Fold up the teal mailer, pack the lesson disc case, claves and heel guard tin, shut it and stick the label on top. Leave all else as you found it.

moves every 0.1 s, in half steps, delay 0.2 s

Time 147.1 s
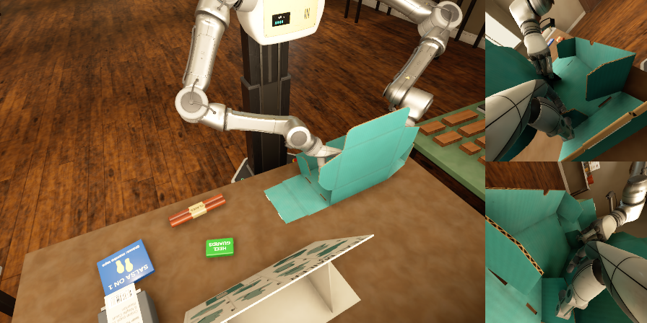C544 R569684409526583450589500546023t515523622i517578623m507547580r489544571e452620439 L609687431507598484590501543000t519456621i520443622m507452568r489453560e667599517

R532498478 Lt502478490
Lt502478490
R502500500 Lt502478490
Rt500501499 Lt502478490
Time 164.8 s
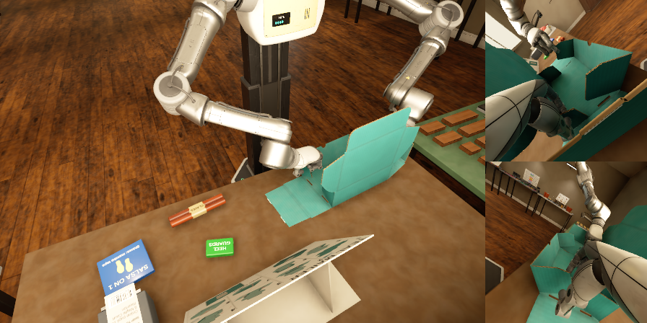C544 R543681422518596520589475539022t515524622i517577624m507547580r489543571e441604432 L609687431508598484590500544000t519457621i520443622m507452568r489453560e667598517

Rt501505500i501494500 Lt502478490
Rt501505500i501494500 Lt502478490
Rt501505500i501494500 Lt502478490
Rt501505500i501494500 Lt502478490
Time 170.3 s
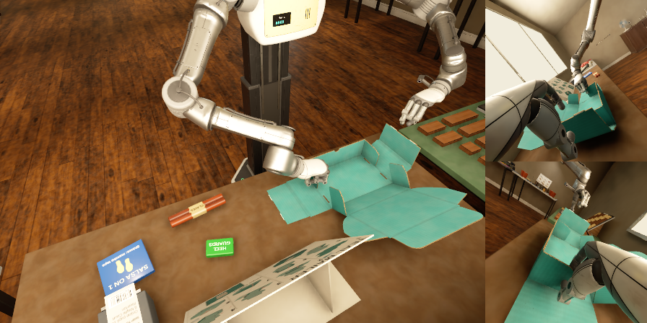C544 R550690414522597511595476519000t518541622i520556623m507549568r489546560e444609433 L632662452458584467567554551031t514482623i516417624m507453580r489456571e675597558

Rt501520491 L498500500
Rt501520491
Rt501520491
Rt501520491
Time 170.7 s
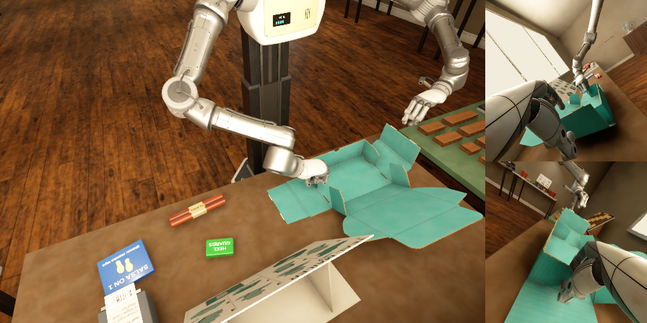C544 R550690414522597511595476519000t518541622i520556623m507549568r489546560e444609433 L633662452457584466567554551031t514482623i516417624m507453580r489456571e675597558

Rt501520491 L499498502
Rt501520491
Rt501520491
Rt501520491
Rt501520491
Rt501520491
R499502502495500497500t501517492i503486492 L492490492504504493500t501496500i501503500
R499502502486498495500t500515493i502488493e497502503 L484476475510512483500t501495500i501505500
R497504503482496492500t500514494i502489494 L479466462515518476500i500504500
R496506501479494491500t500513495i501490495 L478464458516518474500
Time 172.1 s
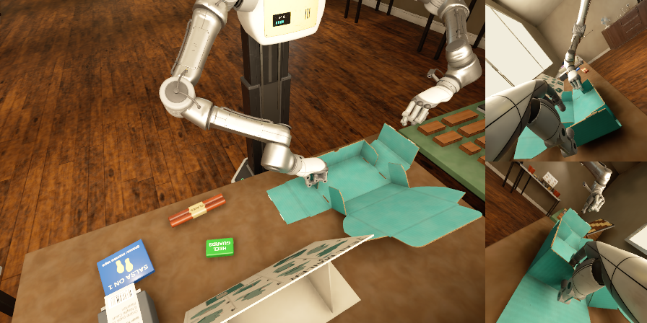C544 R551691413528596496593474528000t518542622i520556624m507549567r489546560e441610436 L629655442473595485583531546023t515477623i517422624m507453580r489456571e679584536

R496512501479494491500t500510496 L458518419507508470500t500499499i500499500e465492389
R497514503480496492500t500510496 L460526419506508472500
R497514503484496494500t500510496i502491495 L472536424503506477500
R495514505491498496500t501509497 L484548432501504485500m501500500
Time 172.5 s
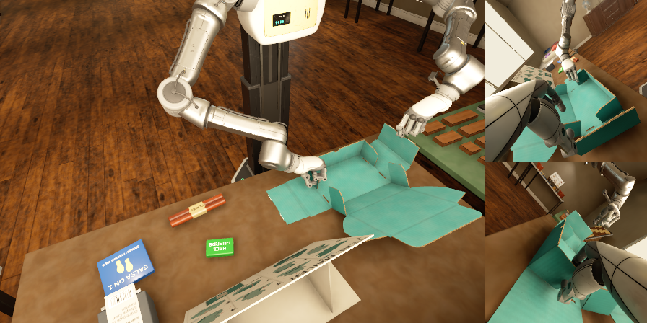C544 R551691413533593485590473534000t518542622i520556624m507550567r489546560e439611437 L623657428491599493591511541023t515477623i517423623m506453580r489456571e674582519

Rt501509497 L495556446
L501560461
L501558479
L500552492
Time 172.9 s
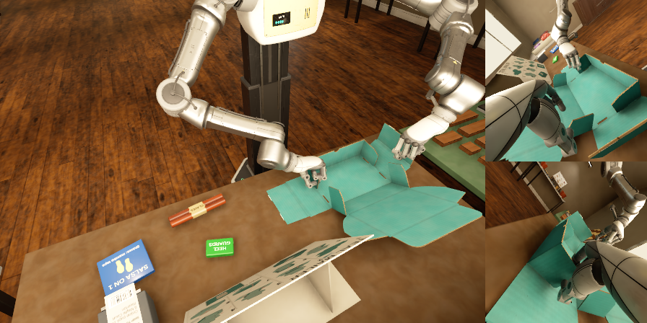C544 R551691412536591480589473536000t518542622i521557624m507550567r489546560e438612439 L620669412502600495593500538023t515476622i517422624m507453580r489456571e662589500

L500542500
L499532502
L499518502
L499508502
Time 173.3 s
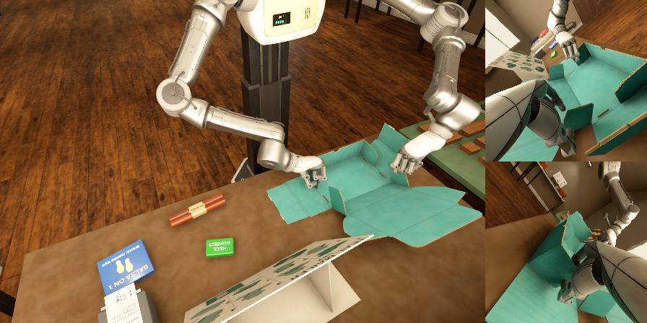C544 R551691412536591479589473536000t518542622i521557624m507550567r489546560e438612439 L620679410502600495593500538023t515476622i517422624m507453580r489456571e658595499

hold
hold
hold
R495508505t501515494i501486491m500498502r500500501 L497498505500498498500t500497500i500504500e501494498
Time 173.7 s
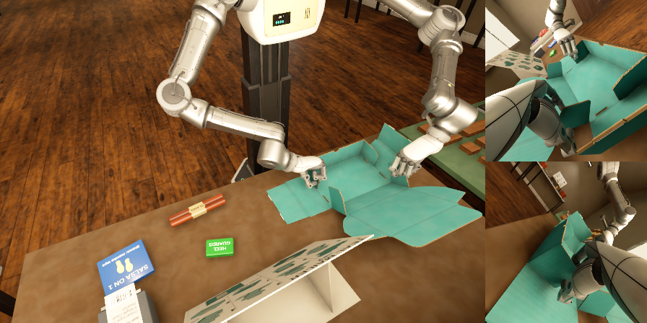C544 R551691412536591479589473536000t518542622i521557624m507550567r489546560e438612439 L620681410502600494593500538023t515476622i517422624m507453580r489456571e658596499

R495504505t502520491i503481487 L496498507500496498500t501495500i501505500e504494499
R493504506499498496500t502520491m500499501 Le502498500
R491504504500496492500t502521490i503480487e503486487 Lt501496500i501505500
R490506500500496490500t502521490r500500499e502490491 Lt501496500i500505500
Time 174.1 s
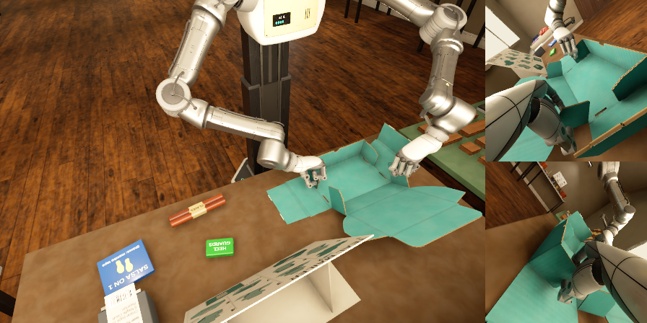C544 R551690412537591480589472537000t518542622i520556623m507549567r489546561e437612439 L619681411503600494592500539017t516472622i518426624m507453580r489456571e659595499

R492506500500496492500t502521490e502502501 Lt501496500i500505500
R494508501499498494500t502521490e502512508 Lt500496500i500505500
R499510502t502521490 Lt501496500i501505500
R499514502t502521490 Lt501496500i501505500
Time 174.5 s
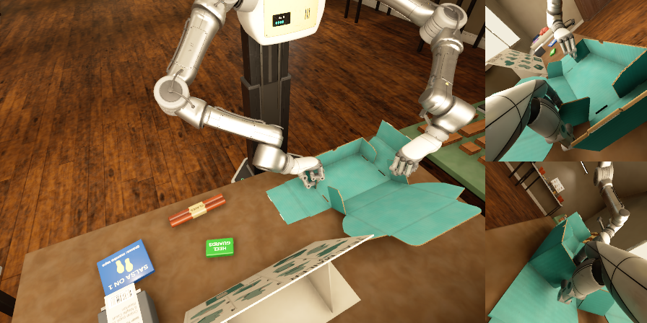C544 R550691412541589482587467538000t518542622i520556624m507550567r489546560e437609437 L619681411503600494592500539009t517468622i518432624m507453580r489456571e659595499

R499516502t502521491 Lt501496500i501505500
Rt502521491 Lt500496500i500505500
R499518502t502521491 Lt500496501i500505500
Rt502521491 Lt500496501i500505500
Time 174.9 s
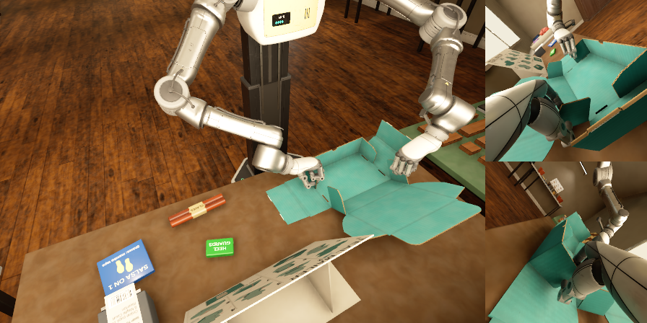C544 R550691412541589482587467537000t518542622i520556624m507551567r489546560e437610437 L619681411503600494592500539002t517463622i519438624m507453580r489456571e659595499

Rt502521491 Lt501496500i501505500
Rt502521491 L497498505t501494500i501505500
Rt502521491 L495498512498500500500t500498499i500501499
Rt502521491 L492498518496500499500t501491496i501508495m500500499r500500499
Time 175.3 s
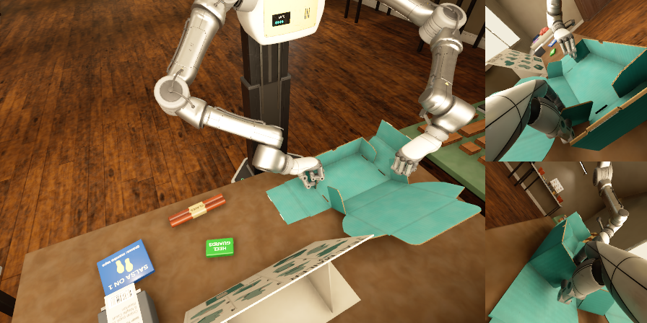C544 R550691412541589482587467537000t518542622i520556624m507551567r489546560e437610437 L619680412503600494592500539000t518459623i520442625m507453580r489456571e659595499

Rt502521491 L490498525t502484493i503515490m500500496r500500497
Rt502521491 L487502532496500499500t502479490i504520487
Rt502521491 L486504536495500497500t502480491m500500496r500500497
Rt502521491 L484506535495500497500t502481491m500500497r500500497
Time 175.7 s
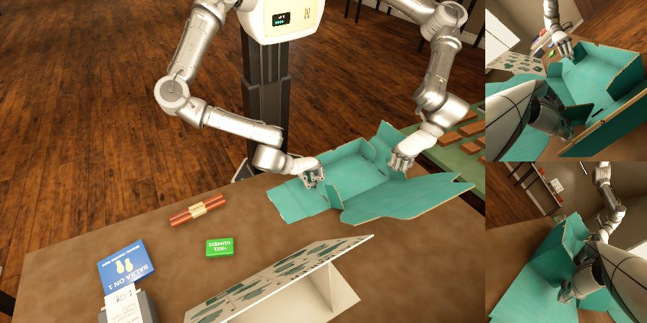C544 R550691412541589482587467537000t518542622i520556624m507551567r489546560e437610437 L617680416504600491592500539000t519457622i520443623m507453577r489456569e663595504

Rt502521491 L484510535496500499500t502481491m500500497r500500497
Rt502521491 L485514530496500499500t502481491m500500497r500500497
Rt502521491 L488516526496500499500t502480491m500500497r500499497e506506517
Rt502521491 L487516524496500499500t502480491m500500497r500499497
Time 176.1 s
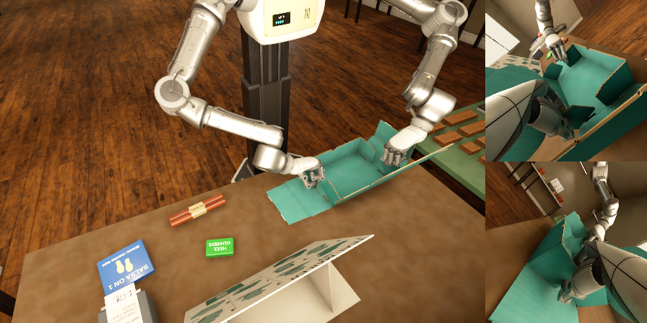C544 R550691412541589482587467538000t518542622i520556624m507551567r489546560e437610437 L615682423506599487592500540000t518457622i520443623m507453573r489456565e666595510

Rt502521491 L488514519t502480491m500500497r500499497
Rt502521491 L489514515498502499500t502480491m500499497
Rt502521491 L493514512t502480490r500499498
Rt502521491 L494520510t502480490
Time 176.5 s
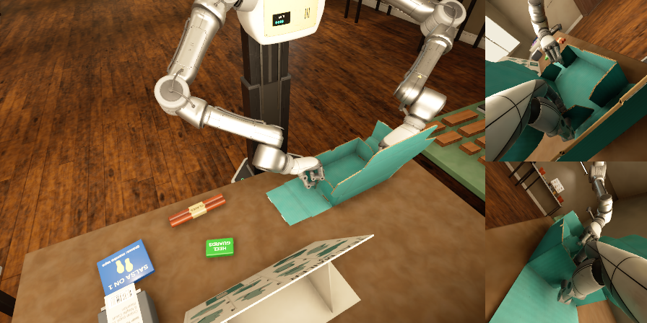C544 R550691412541589482587468538000t518541622i520556623m507551567r489546560e437610437 L613684427507598484592500540000t518457622i520444623m507453569r489455562e667597514

Rt502521491 L497524503t502480491m500499499r500498499
Rt502521491 L498526500t502480491
Rt502521491 L500526498t502479491i503518489
Rt502521491 Lt502479491i503517490
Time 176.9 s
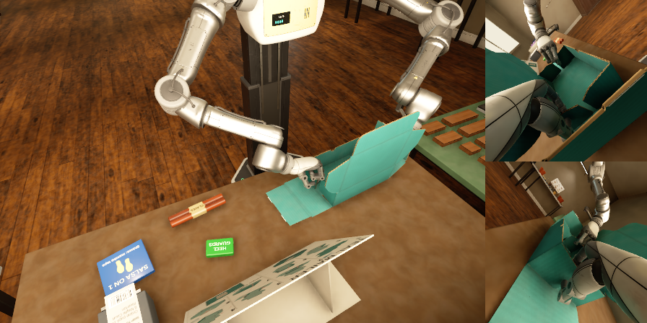C544 R550691412541589482587468538000t518541622i520556623m507551567r489546560e438610437 L612687428507598484592500539000t518458622i520444622m507451568r489453560e666598514

Rt502521491 L503518497t502479491i503518490
Rt502521491 Lt502479491
Rt502521491 Lt502479491
R497518503500500498500t502519492i504482489 Lt502479491
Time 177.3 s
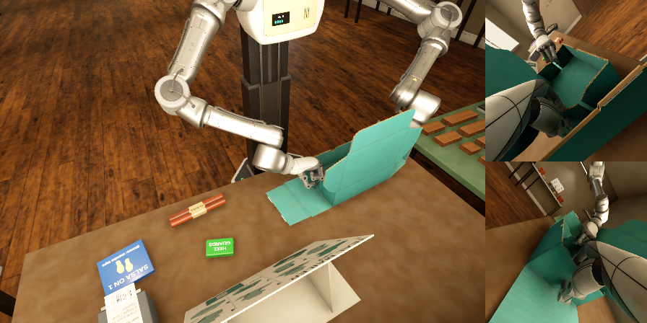C544 R550691412541589482587468538000t518541622i520556623m507551567r489546560e438610437 L612687428507598484592500539000t518458622i520444622m507451568r489453560e666599514

R497518503507500503500t502516494i503485491 Lt502479490
R497518503514502507500t502514495i503487492 Lt502479490
R499518502519502510500t501513495i502488493 Lt502479490
R499516502519504512500t501512496i502489494 Lt502479491
R497516505521504511500t501511496i501490494 Lt502479491
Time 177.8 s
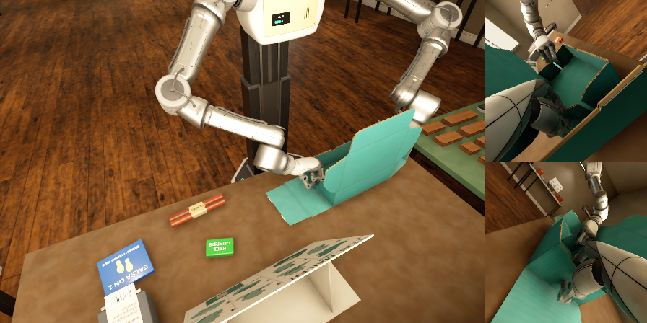C544 R549691412536592489589469534000t518541622i521556624m507550567r489546560e440608435 L612688428507598484592500539000t518458622i520444622m507451568r489453560e666599514

R497516505521504511500t501510496i498491494r500501500 Lt502478491
R497518503524504513500t501510496 Lt502479490
R499520502524504515500t501510497i502491495 Lt502479490
Rt501509497e524500488 Lt502479490
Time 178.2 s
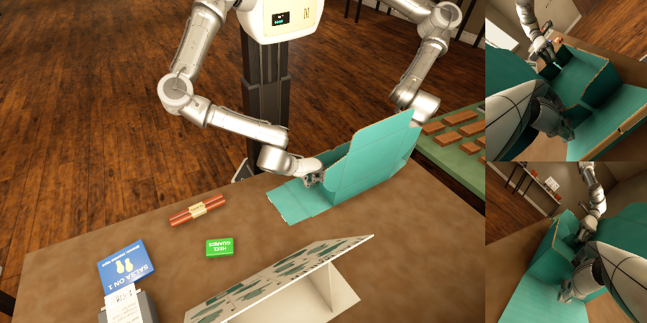C544 R549690413530596499592472528000t518542622i521557624m507549567r489546560e442606432 L612688428507598484592500539000t518458622i520444622m507451568r489453560e666599514

Rt501509497i500491495 Lt502479490
Rt501509496 Lt502479490
Rt501509496 Lt502479490
Rt501509496 Lt502484493i503514492
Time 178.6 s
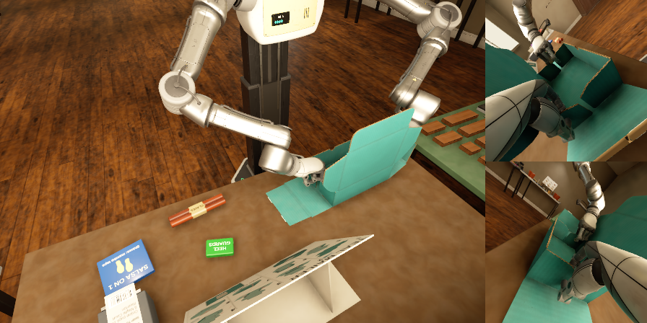C544 R549690414527596503593473526000t518542622i520557624m507549567r489546559e444604431 L612688428507598484592500539000t518458622i520444622m507451568r489453560e666599514

L503510497t501494498i501505498
L503506497t500501500i501500500
L503498497i500499500
L503490497t500501500
L501478498t500501500i500499500
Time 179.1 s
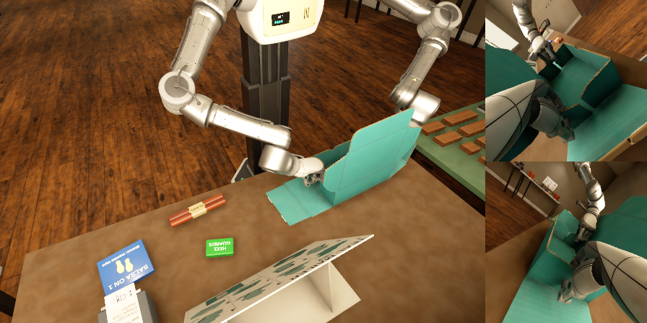C544 R549690414527596503593473527000t518542622i520557624m507549567r489546559e443604431 L612688428507598484592500539000t518459622i521443622m507451568r489453560e666599514

L500466502500498502500t500503500i500498500
L494444518510492508500t499507500i499492500m500501504r500501503
L490424535519486518500t498510500i497486500m500502507r500503506
L503414547514486525500t498512500i497485500m500502508r500503507
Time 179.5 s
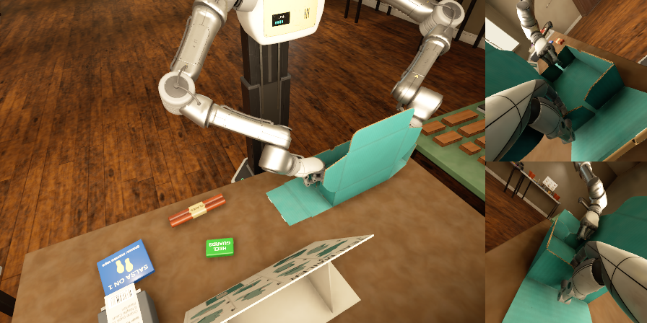C544 R549690414527596503592473527000t518542622i520557624m507549567r489546559e443604431 L612682429506599485591501541000t518461622i520440623m507451568r489453560e669595516

L521416553505486530500t498512501i498487501m499501508r500502507e545444567
L542432556495486532500t498512501i499490501r500501505e541456587
L558450554487488534500t498509502i499492501m500499504
L567478550483492533500t499505500r500500502
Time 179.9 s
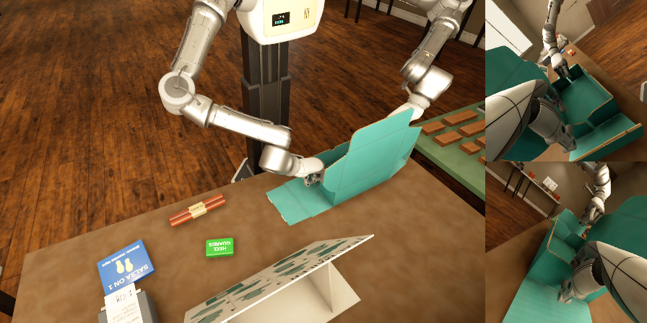C544 R549690414527596503593473527000t518542622i520557624m507549567r489546559e443604431 L613664439489599491585514550020t516475622i517423623m507454578r489456569e677584530

L572502543483492531500
L572520536483492531500
L567524531484494528500
L555522524487494522500
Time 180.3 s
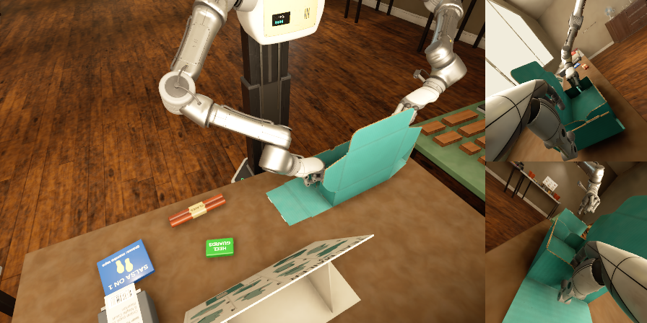C544 R549690414527596503593473527000t518542622i520557624m507549567r489546559e443604431 L627660449469592477576538552031t514482623i516417624m507453580r489457571e678590551

L541518517490496517500
L521512509494498510500
hold
hold
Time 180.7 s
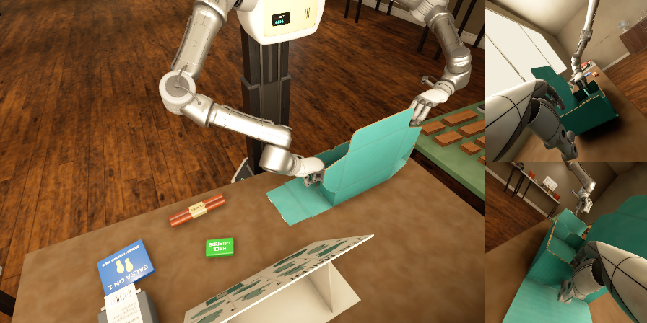C544 R549690414527596503593473527000t518542622i520557624m507549567r489546559e443604431 L637664454457584467567554550031t514482622i516417624m507453580r489457571e674599559

hold
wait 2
L499500496e503494493
L499502494
hold
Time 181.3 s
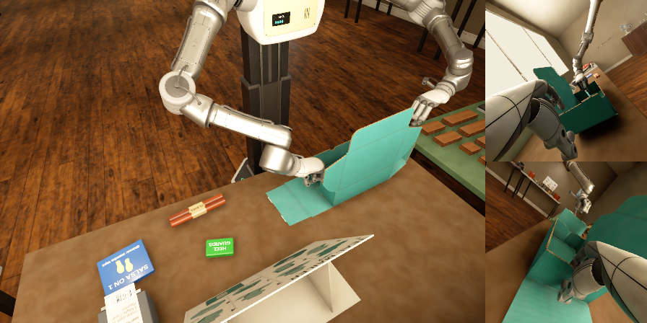C544 R549690414527596503593473527000t518542622i520557624m507549567r489546559e444604431 L637664454457584467567555550031t514482622i516417624m507453580r489457571e674600559

hold
hold
L496520499
L492540500
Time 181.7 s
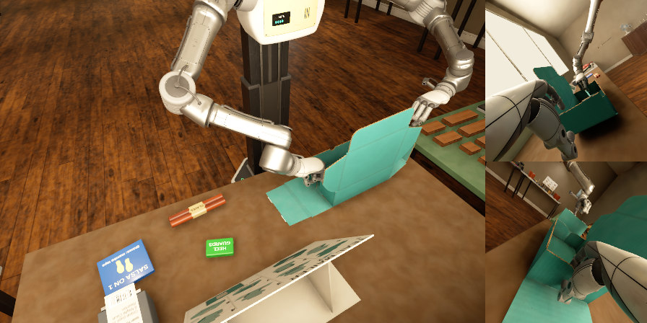C544 R549690414527596503593473527000t518542622i520557624m507549567r489546559e444604431 L637664454457584467567555550031t514482622i516417624m507453580r489457571e675599558

L488550501
L485546497500500502500
L477542491497500505500
L468534485496500507500
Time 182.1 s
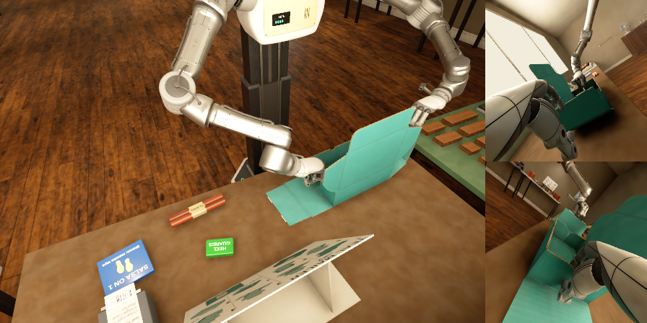C544 R549690414527596503593473527000t518542622i520557624m507549567r489546559e444604431 L636672454456584467567555550031t514482622i516417624m507453580r489457571e671606556

L461526483494500508500e478536485
L460518479492500510500e478532485
L460504477492500510500
L458492477492500510500
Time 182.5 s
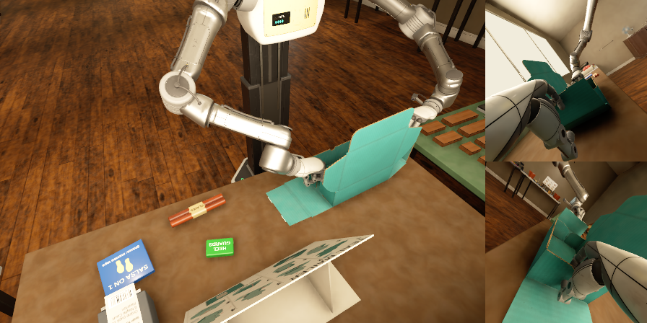C544 R549690414527596503593473527000t518542622i520557624m507549567r489546559e444604431 L629679451451580464564561548031t514482622i516417624m507453580r489457571e666614553

L458488479492500510500
L456490478492502510500
L457492475494504508500
L457494473495506505500e487514470
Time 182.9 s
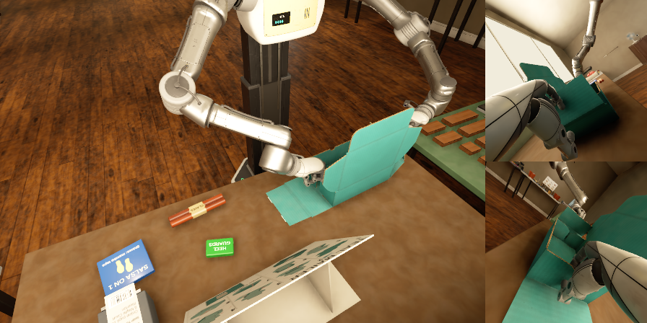C544 R549690414527596503593473527000t518542622i520557624m507549567r489546559e444604431 L621678447446574460559567544031t514482622i516417624m507453580r489457571e663618551

L455496474499508502500e490508465
L457502475502510500500e491504463
L460512477505508495500e493502463
L464522480506504490500e496498468
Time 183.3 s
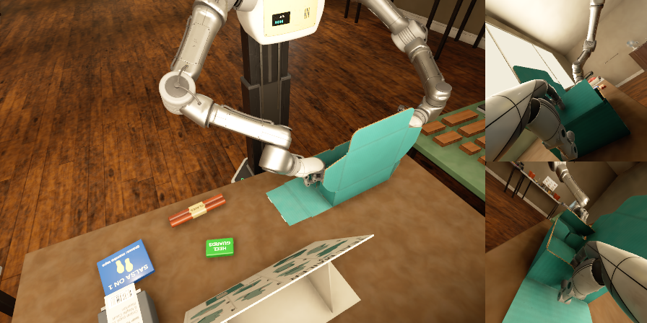C544 R549690414527596503593473527000t518542622i520557624m507549567r489546559e444604431 L612676442441570460558571539031t514482622i516417624m507453580r489457571e660622546

R496524499 L476516487504502493500
hold
hold
hold
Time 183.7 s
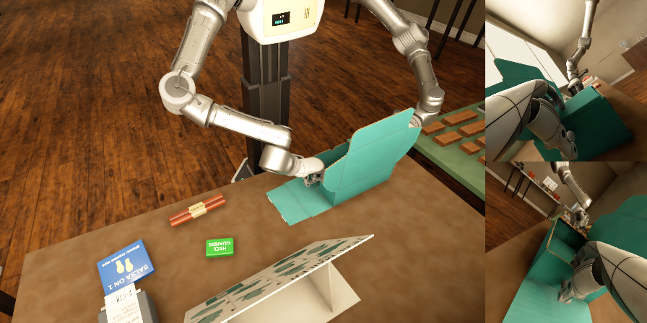C544 R549690414527596503593473527000t518542622i520557624m507549567r489546559e444604431 L605679438443574465563567539031t514482622i516417624m507453580r489457571e659622539

hold
hold
L496504493507506488500t501495500
L493508487514510474500t501494500
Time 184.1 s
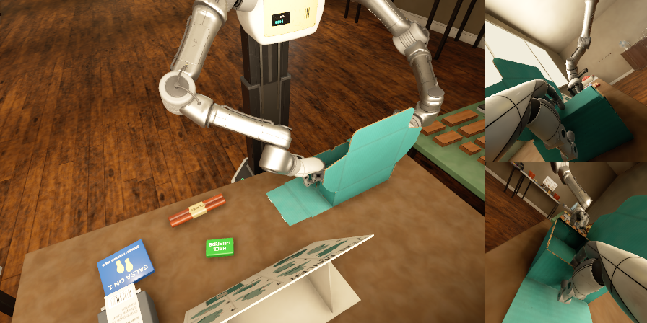C544 R549690414527596503593473527000t518542622i520557624m507549567r489546559e443604431 L605679438443574465563567539031t514482622i516417624m507453580r489457571e659622539

L495514487517508467500
L497518495519504467500t500499500
L498520499519500467500
L500522498519500467500t500499500e524432445
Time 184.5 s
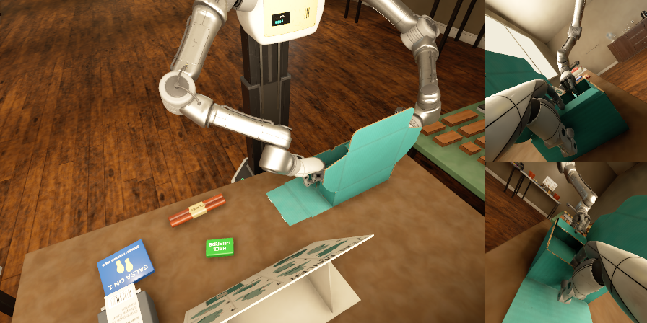C544 R549690414527596503593473527000t518542622i520557624m507549567r489546559e444604431 L604682437458588477577548542026t515476622i516417624m507452579r489457571e664612531

L500524500519500467500t501496500e519426434
L500526500519500467500e510428430
L500526500521500466500t501496500m499501506e500436430
L500524502521500466500t501495500
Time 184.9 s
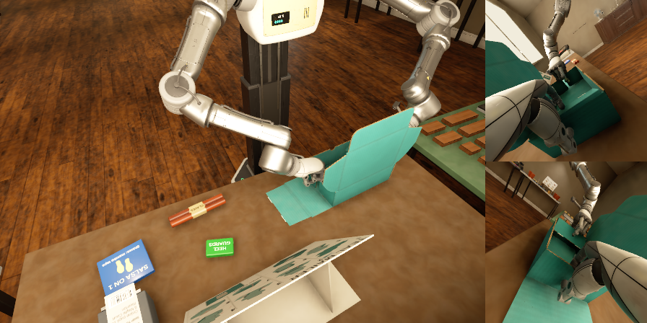C544 R549690414527596503593473526000t518542622i520557624m507549567r489546559e444604431 L605684437481597489585522547024t516474622i516417624m507452573r489457571e669595518

L500524502521500466500t501495500
L500524502521500468500t501495500
L500520500519500469500t500496499i500504500m500500505
L500516502516498472500t501487496i502514497m500501502r500500498
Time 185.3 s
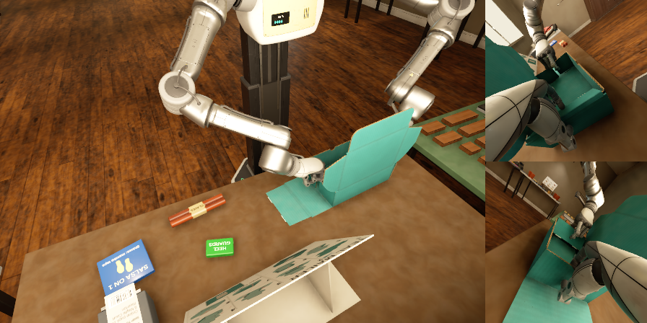C544 R549690414527596503593473526000t518542622i520557624m507549567r489546559e444604431 L605686437505600502588494548020t516471623i516417624m507452576r489457571e667587506

L503512503512498481500t502480492i504521493m500500498r500500497
L503510503507500488500t502477491i504521492m500500497r500500497
L503506503505500495500t503474491i503516494r500500497
L503504503t502475491i501511497m500500497r500500497
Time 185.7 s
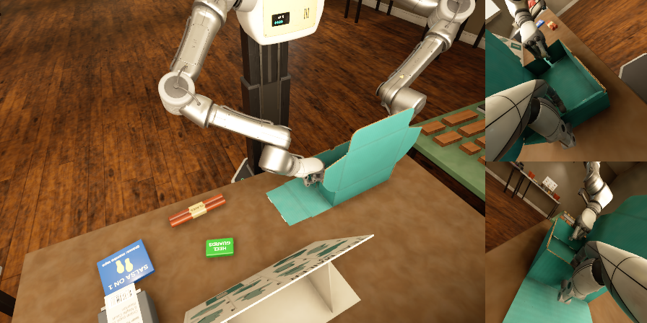C544 R549690414527596503593473526000t518542622i520557624m507549567r489546559e443604431 L606688437521597511585476547008t517465621i519432620m507452575r489455569e664587501

Lt502475491i501510497m500500497r500500497
Lt502476491r500500497
Lt502476491m500500497r500500497
L502506501499498502500t502480493i501509497m500500497r500499497
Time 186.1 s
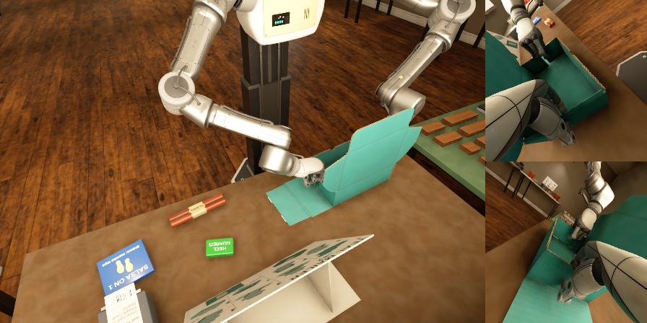C544 R549690414527596503593473526000t518542622i520557624m507549567r489546559e443604431 L606687437522597512585475546006t517464621i519432621m507451573r489454567e663587500

L503504503495498512500t502482494i501507498m500500497r500499497
L503502503491498521500t501485495i500505499r500499497e517502527
L505500505487498524500t501486495i500504499r500500498
L505498505488498526500t501487495i500503499m500501499r500501498
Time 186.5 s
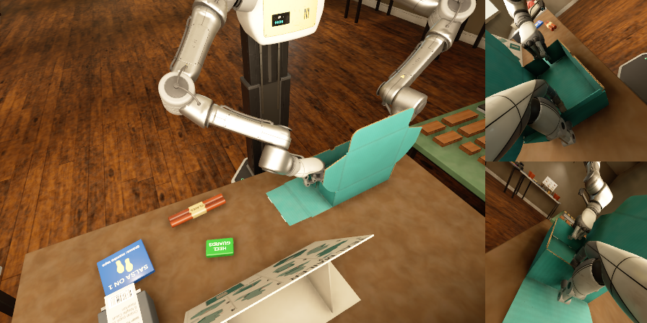C544 R549690414527596503593473526000t518542622i520557624m507549567r489546559e443604431 L606687437515598508587483547007t517463622i519432622m506448571r489452563e665586503

L505496505488498526500t501487495
L505494503486496526500t502487495i500502499
L507494504486496528500t502487495i500502499m500502499r500500499
L507494504486498528500t502486495i500502499m500502499
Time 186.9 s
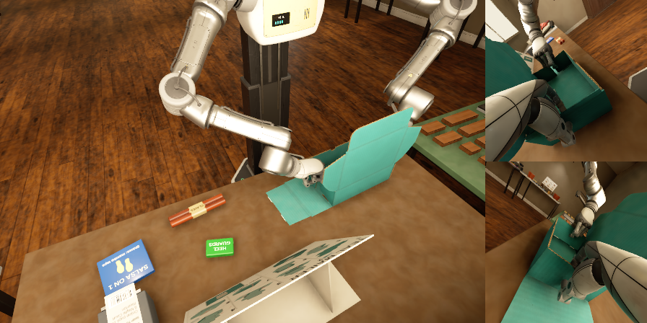C544 R549691414527596504593473526000t518542622i520557624m506549567r489547559e444605431 L606686437499600499588501548011t517465622i518431622m506446573r489453561e668587509

L505494503486498528500t502486494
L505496503486498528500t502485494i500503499m500502499
L505498503486498526500m500502499
L505500503488500526500t503484494
